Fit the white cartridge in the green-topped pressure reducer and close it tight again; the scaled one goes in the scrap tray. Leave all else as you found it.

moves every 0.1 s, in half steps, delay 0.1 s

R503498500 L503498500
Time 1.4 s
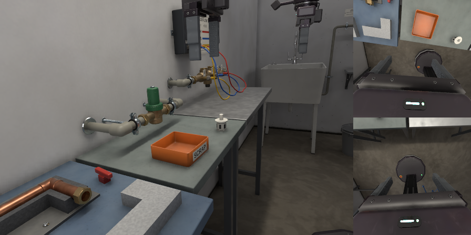C517 R602508442500600500543500590110e663419491 L514505370500600500543500590110e579431330

B502503500
B509509500
R500500500 B518518500
B526527500
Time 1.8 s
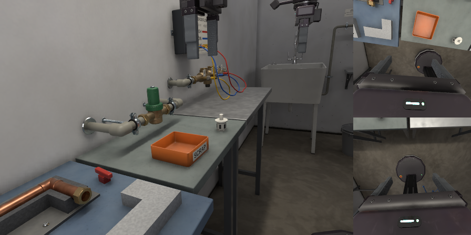C517 R600508441500600500543500590110e661419490 L512504369500600500543500590110e577431329

B532535500
B537541501
B540544501
B542545500
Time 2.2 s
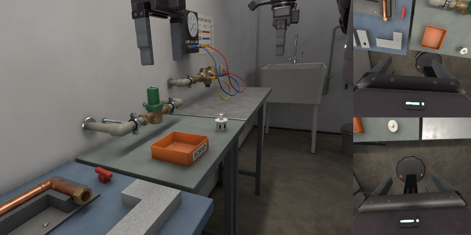C517 R578509433500600500543500590110e642419483 L490505360500600500543500590110e558431323

B542544500
B540542501
B535538501
B530533500
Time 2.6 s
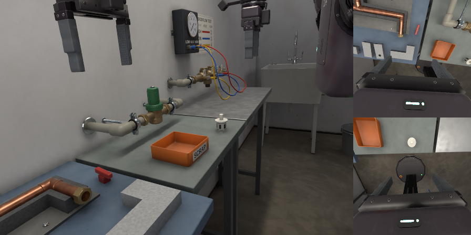C517 R553509423501600500543500590110e616419473 L465505350501600500543500590110e533431312

B524526500
B516517500
B507508500
hold
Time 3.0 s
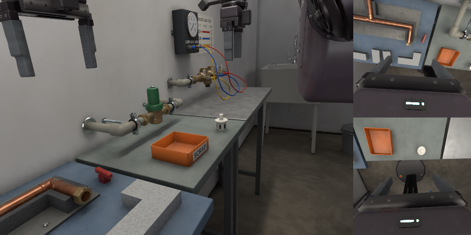C517 R540508417501600500543500590110e602419467 L452505345501600500543499590110e519430306

hold
L504498501
hold
hold
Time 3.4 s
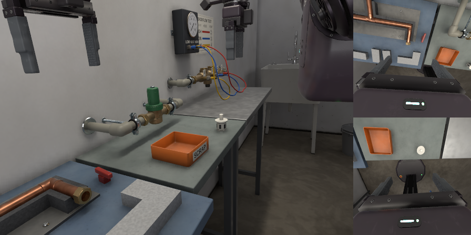C517 R541508418500600500543500590110e601419467 L454504346500600500543500590110e518431306

hold
hold
hold
hold
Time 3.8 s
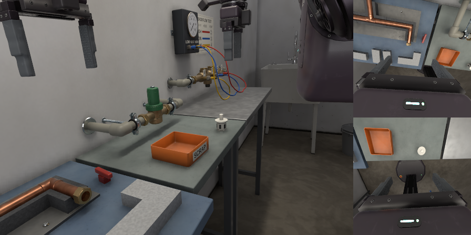C517 R540508418500600500543500590110e601419467 L453505345500600500543500590110e518431306

R499502501500516500500e477510512
R490506504500532500494
R479508507500538500500
R470510510500538500485
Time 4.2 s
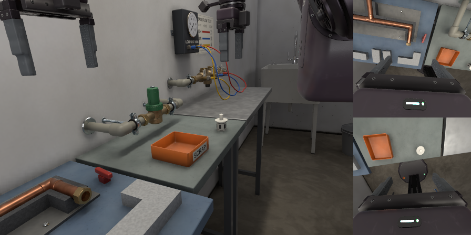C517 R538509418500600500557500582110e598420468 L453505345500600500543500590110e518431306

R458512515500538500500
R446512517501538501482
R432514520501538501500
R424516523499538501486
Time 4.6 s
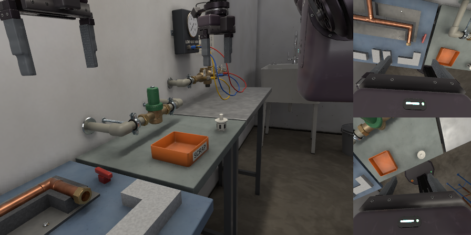C517 R527512421501600500579499562084e590422467 L453505345500600500543500590110e518431306

R417516525499536501500
R411516528501536501500
R411516528501538501500
R411516528501538501500
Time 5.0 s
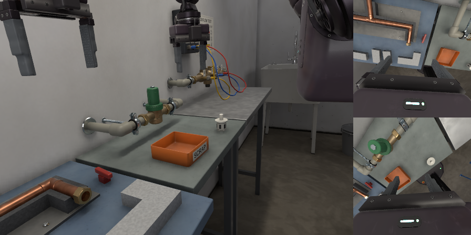C517 R508516427501600500593499537070e577425462 L453505345500600500543500590110e518431306

R415516526500536503500
R421516523500536503500
R431514522499538501500
R439512519500538500500
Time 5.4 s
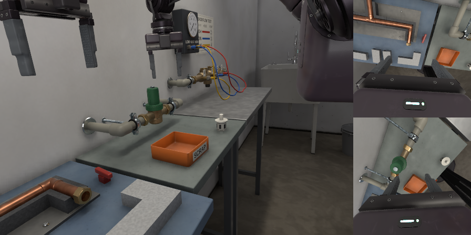C517 R489520432501600500600499509070e564432456 L453505345500600500543500590110e518431306

R452512515501538501500
R465510510500536503500
R482506507500526503500
R493504504501516501500
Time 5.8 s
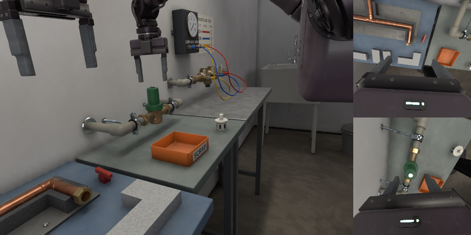C517 R478523435500600500598499481070e555439451 L453505345500600500543500590110e518431305

R499502501500508500500
R500500500
R501498501
hold
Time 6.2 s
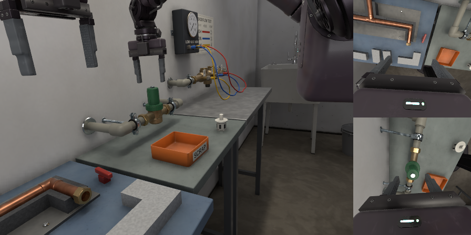C517 R477523436501600500597499475070e554441450 L453505345500600500543500590110e518431305

hold
R504498501500502500500
R504504501500504500500
R506532500500516500500
R506560500500530500500
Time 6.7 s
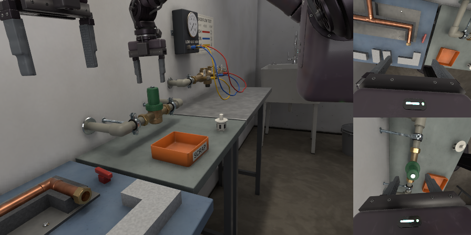C517 R477524436501600500596499472070e553441450 L453505345500600500543500590110e518431305

R506564503500536500500
R504556501500538503500
R506540500500538503500
R506524500500542500500
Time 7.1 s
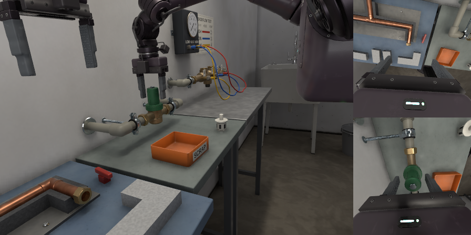C517 R477538436500600500585500447070e550448455 L453505345500600500543500590110e518431306

R503512500500566500500
R503506500500590500500
R504502501500602500500
R504502501500604500500e493516501
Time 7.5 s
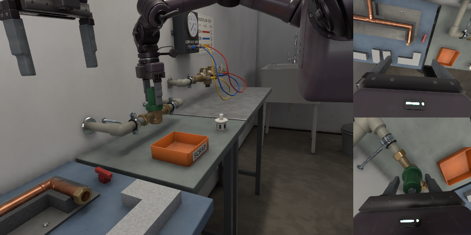C517 R478541436501600500543499410070e548454458 L453505345500600500543500590110e518431305

R504502501500604500500e496502493
R503502500501604501500e497500492
R503502500501604501500e496508496
R503502500500604500500e496508496
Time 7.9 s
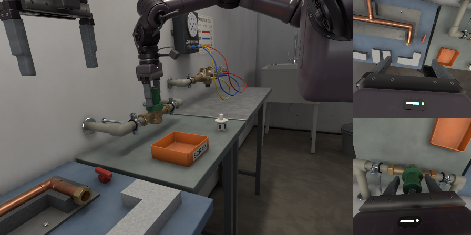C517 R478542436500600500465500406070e548455458 L453505345500600500543500590110e518431305

R504502501500604500500e496506496
R504502501500604500500e496504496
R504502501500604500500e496506496
R504502501500604500500e494506494
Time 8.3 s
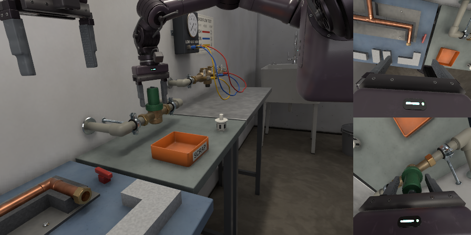C517 R478542436500600500408500460070e548456459 L453505345500600500543500590110e518430305

R503502500500604500500e496508496
R503502500500604500500e496508496
R504502501500606500500e496504493
R504502501500606500500e496506496
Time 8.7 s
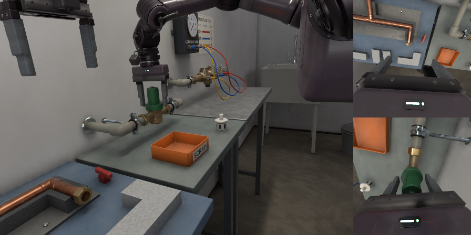C517 R478543436500600499408501538070e548457459 L453505345500600500543500590110e518431305

R503502500501604501500e496508496
R503502500501604501500e496504493
R504502501500604500500e494508494
R504502501500604500500e494508497
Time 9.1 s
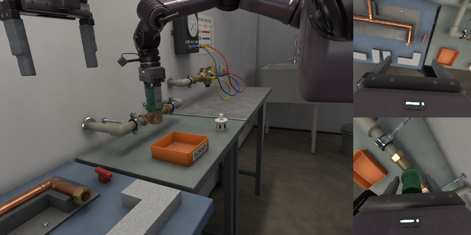C517 R478544436500600500463500593070e548457459 L453505345500600500543500590110e518431306

R504502501500604500500e496504496
R504502501500604500500
R503502500500604500500e493522501
R503502500499598501500
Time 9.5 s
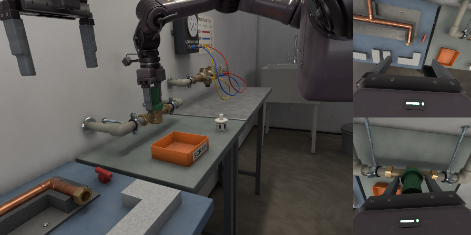C517 R478545436501600500542500591070e547458459 L453505345500600500543500590110e518430305

R504500501499560501500
R504500501500520500500
hold
R503498500500498500473
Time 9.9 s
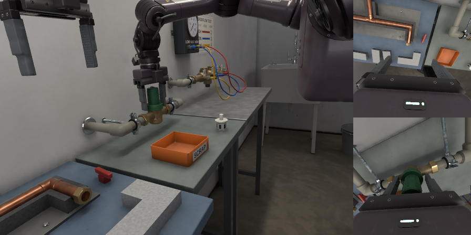C517 R478545436500600500572500569070e547461461 L453505345500600500543500590110e518430305

hold
hold
hold
hold
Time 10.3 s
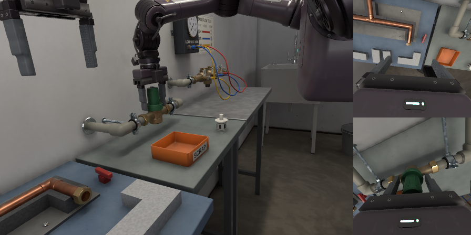C517 R478545436501600500571500570061e547461461 L453505345500600500543500590110e518430305

hold
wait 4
R507498501
hold
hold
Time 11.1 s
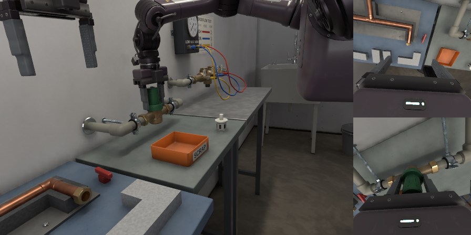C517 R478545436500600500571500570057e547461461 L453505345500600500543500590110e518430305

hold
R507498501500474500500
R507498501500446500500
R507498501500420500500e503482486
R507498501500400500500
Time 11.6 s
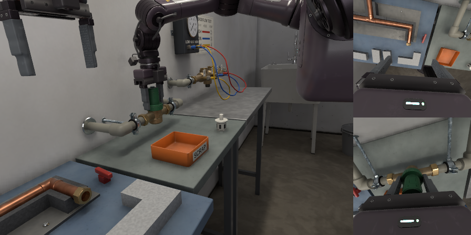C517 R477545436500600500556500583057e547460461 L453505345500600500543500590110e518430305

R507498501500392500500
R507498501499392499500e501476479
R509498503500392497500
R509498503501392499500
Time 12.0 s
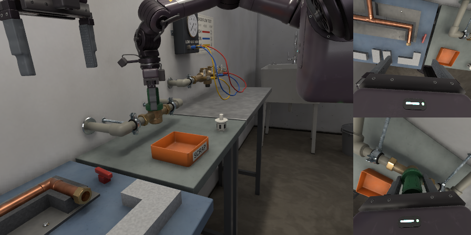C517 R477545436500600500481500598057e548454458 L453505345500600500543500590110e518431305

R509498503501392499500
R509498503501392499500e498492484
R507498504501392499500e496502490
R507498504501392499500e496504493
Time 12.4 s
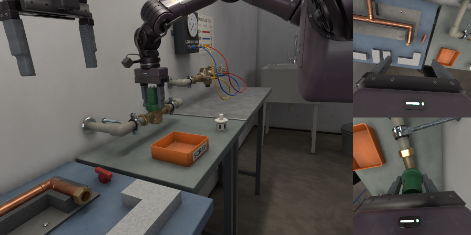C517 R478545435500600499415500553057e549450456 L453505345500600500543500590110e518431305

R507498504501392499500e496504493
R507498504501390499500e494506494
R507498504500390500500e496504493
R507498504500392500500e497500492
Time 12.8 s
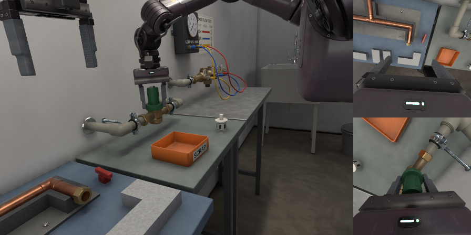C517 R478545435500600499404500473057e549450456 L453505345500600500543500590110e518430305

R507498504500392500500e496502493
R504498504500392500500e494506494
R506498503500392500500e494506494
R506498503500392500500e496506496
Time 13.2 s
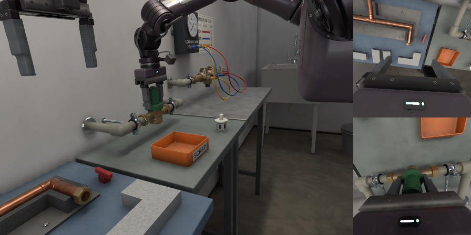C517 R478545435500600499454500411057e550450455 L453505345500600500543500590110e518431305

R506498503500392500500e496504496
R506498503500392500500e496504496
R506498503500392500500e497502494
R506498503500392500500e497504494
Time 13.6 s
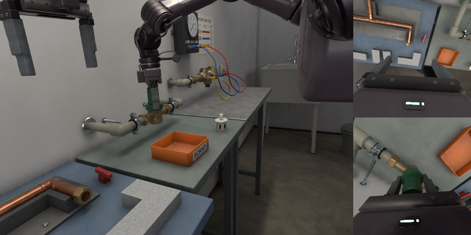C517 R478545436500600500534500406057e550450455 L453505345500600500543500590110e518430305

R504498501500392500500e497504494
R504498501500392500500e496504496
R506498500500392500500e497502494
R506498500500392500500
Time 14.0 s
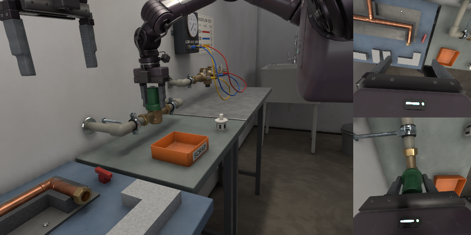C517 R478545436500600500592500461057e550450455 L453505345500600500543500590110e518430305

R506498500500392500500e501488482
R507498501500392500500
R507498501500392500500
R507498501500400500500
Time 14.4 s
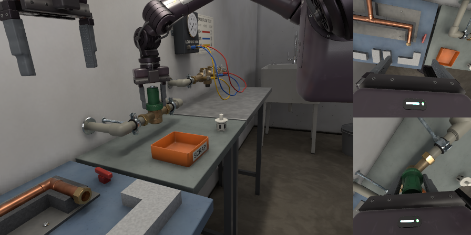C517 R478544436500600500591500542057e551446452 L453505345500600500543500590110e518431305

R507498501500438500500
R507498501500478500500
hold
hold
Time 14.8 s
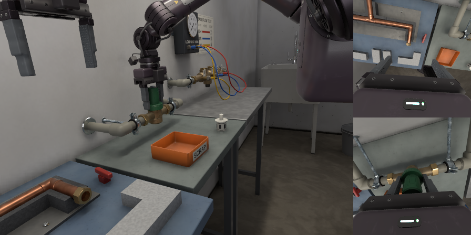C517 R477544436500600500561500579057e552443449 L453505345500600500543500590110e518431305

R507498501500502500510
hold
hold
hold
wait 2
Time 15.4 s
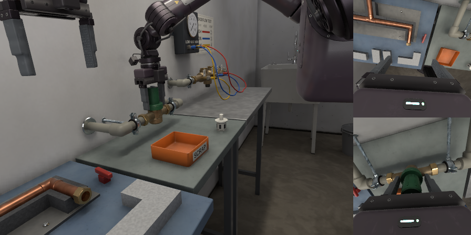C517 R478544436500600500561500579067e552443449 L453505345500600500543500590110e518431305

R501498501500524500500
R501500501500566500500
R503500500500596500500
R506500500500604500500
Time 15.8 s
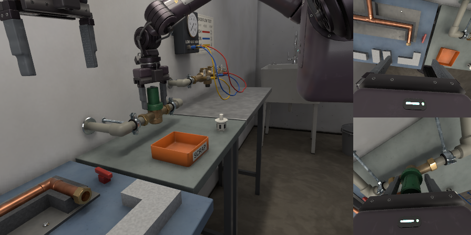C517 R478544436500600500584500555067e551445450 L453505345500600500543500590110e518431306

R503498500500604500500
R503498500500604500500e485540521
R504498501501604501500
R504500501501604501500
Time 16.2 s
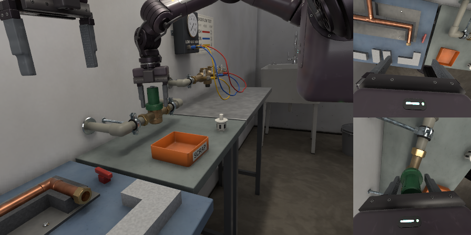C517 R478544436500600500597499477067e549451456 L453505345500600500543500590110e518431305

R503498500500604500500
R503498500500602500500e492522503
R504498501500602500500
R504500501500604500500e494514500
